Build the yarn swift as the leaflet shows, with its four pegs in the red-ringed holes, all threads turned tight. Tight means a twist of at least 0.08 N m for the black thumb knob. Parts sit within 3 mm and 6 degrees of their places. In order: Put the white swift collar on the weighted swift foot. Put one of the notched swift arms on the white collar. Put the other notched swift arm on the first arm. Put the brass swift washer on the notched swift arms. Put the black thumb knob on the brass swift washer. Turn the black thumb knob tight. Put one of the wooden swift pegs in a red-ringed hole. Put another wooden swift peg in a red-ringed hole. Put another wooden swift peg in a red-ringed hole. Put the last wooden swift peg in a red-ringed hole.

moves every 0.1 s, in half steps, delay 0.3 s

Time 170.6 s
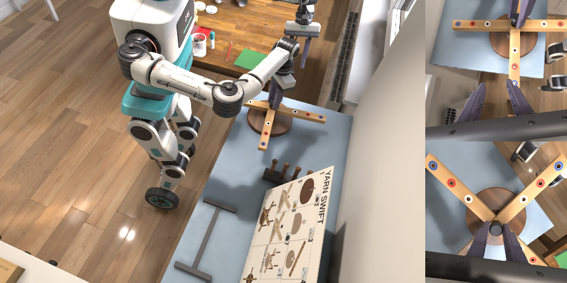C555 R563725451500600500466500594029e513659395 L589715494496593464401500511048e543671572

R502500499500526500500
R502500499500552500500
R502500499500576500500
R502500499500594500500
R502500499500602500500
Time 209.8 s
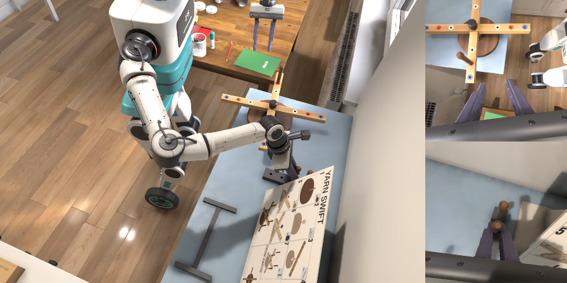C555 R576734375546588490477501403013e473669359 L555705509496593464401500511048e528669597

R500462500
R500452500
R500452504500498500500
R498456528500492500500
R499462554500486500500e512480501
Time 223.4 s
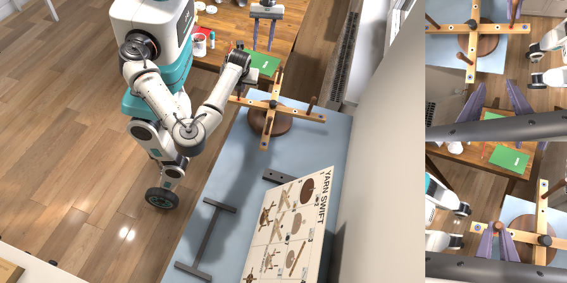C555 R530715462511589545597500478013e487666366 L555705509496593464401500511048e528669597

hold
R499502498
R499504498
R499506498
R500506500
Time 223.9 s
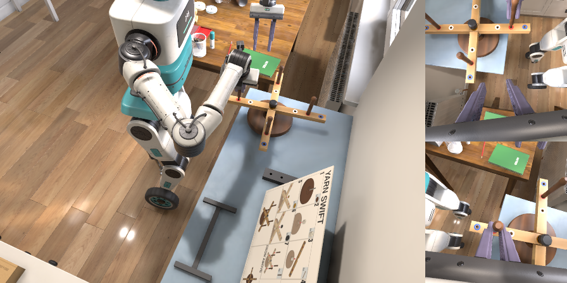C555 R530715462511589545597500478013e487666366 L555705509496593464401500511048e528669597

R500506500
R500506500
hold
hold
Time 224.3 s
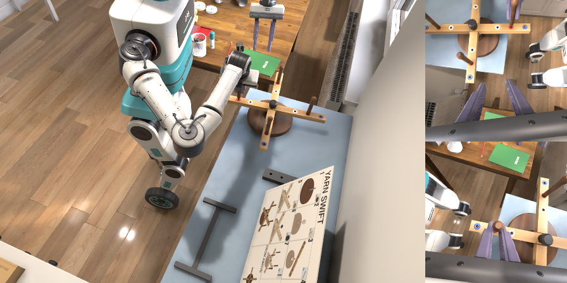C555 R530716461511589545597500478013e486667366 L555705509496593464401500511048e528669597

hold
R500500500
hold
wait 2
R498500501
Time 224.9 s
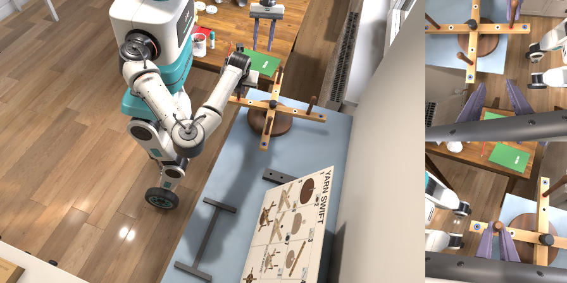C555 R530717461511589545597500478013e486667366 L555705509496593464401500511048e528669597

hold
hold
hold
R500504500
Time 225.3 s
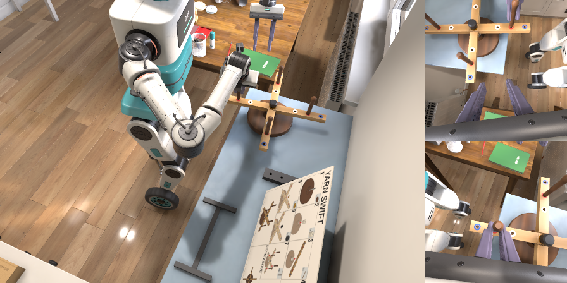C555 R530717461511589545597500478013e486667366 L555705509496593464401500511048e528669597

R501508502
R501510502
R501508502
R500508500
R500508500
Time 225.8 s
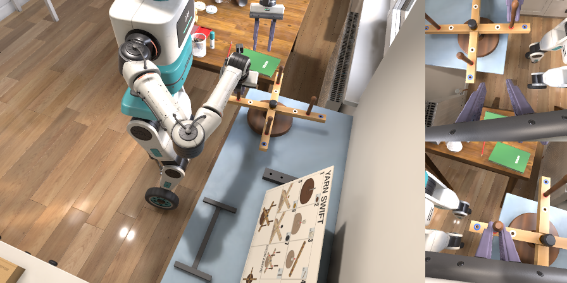C555 R530718462511589545597500478013e486668366 L555705509496593464401500511048e528669597

hold
R500502500
hold
hold
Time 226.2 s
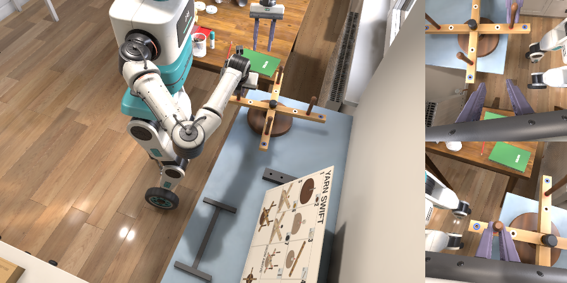C555 R530720462511589545597500478013e486669366 L555705509496593464401500511048e528669597

R500500500500500500526
hold
hold
hold
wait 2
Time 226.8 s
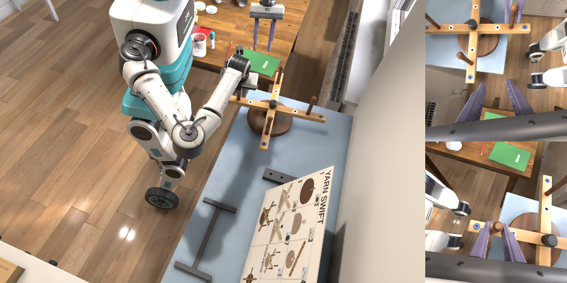C555 R530720462511589545597500478036e486669366 L555705509496593464401500511048e528669597

hold
hold
hold
R499498498
R497482495
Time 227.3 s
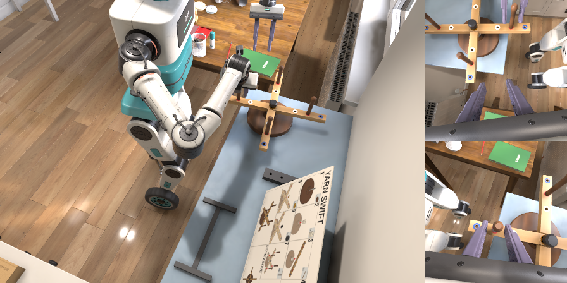C555 R530720462511589545597500478039e486669366 L555705509496593464401500511048e528669597

R497464490
R496456482500504500500
R494454474502506499500
R494452469504510500500
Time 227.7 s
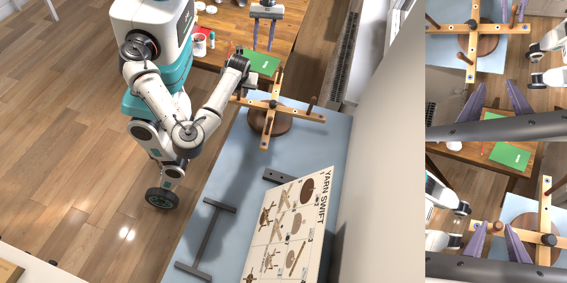C555 R530718461511589545597500478039e486668366 L555705509496593464401500511048e528669597

R494448465504516500500
R495438458504524498500
R496428451505532497500
R501428446505534497500
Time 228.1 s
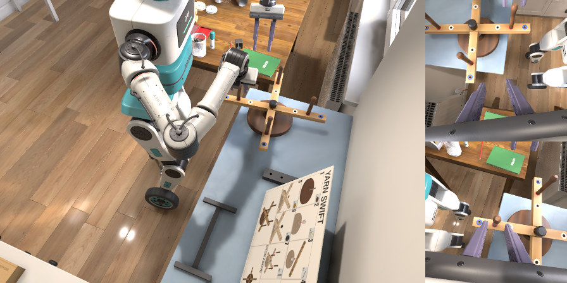C555 R529708456513588546596500473039e481663362 L555705509496593464401500511048e528669597

R507430446505534497500
R514430447505534497500
R521432446504534498500
R522436445504532498500e476474496
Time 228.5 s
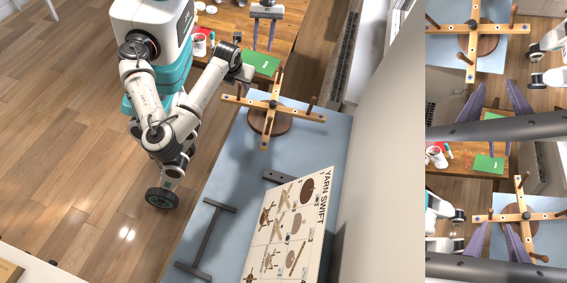C555 R528693445525586545588499452039e470657356 L555705509496593464401500511048e528669597

R522442449504528498500e480478496
R516456459502520499500e488482499
R509470473500512500500e495490498
R505484487499506498500
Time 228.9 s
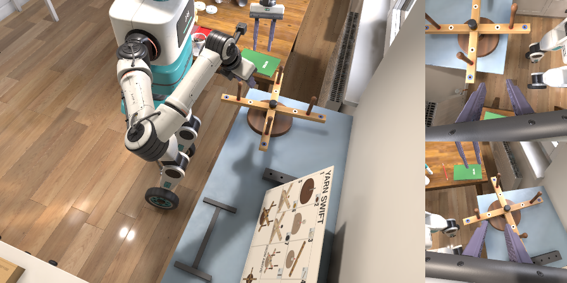C555 R532678433538584540572500431039e462652354 L555705509496593464401500511048e528669597

hold
hold
hold
hold
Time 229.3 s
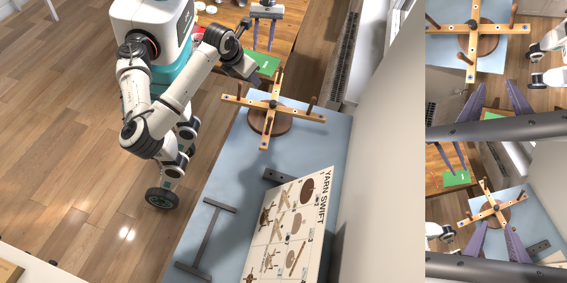C555 R535670427543583536564500424039e460649354 L555705509496593464401500511048e528669597

hold
hold
hold
hold
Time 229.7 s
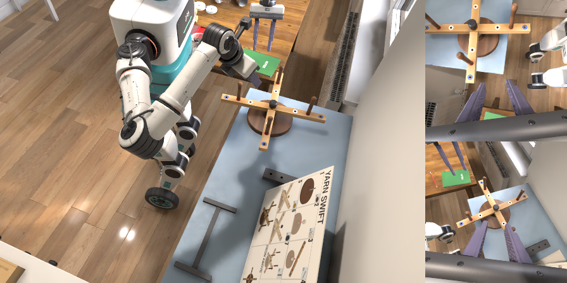C555 R535671427543583536564500424039e460649354 L555705509496593464401500511048e528669597

hold
hold
hold
hold
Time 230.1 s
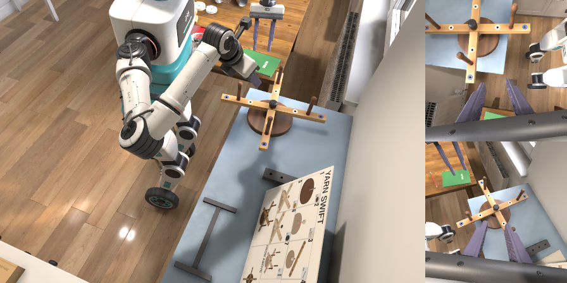C555 R535671427543583536564500424039e460649354 L555705509496593464401500511048e528669597

done
